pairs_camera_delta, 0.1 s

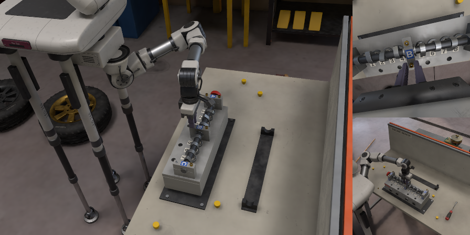R 65 20 1418, 10 72 68, -31 68 -67, 17. Base. Camera 1997, -11 -73 -68

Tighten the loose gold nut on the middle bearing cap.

position x=+0 y=-1 z=-1 rotation rx=-3.0 ry=-20.0 rz=-18.6 | base forward=+0 left=+0 turn_left=+0.0
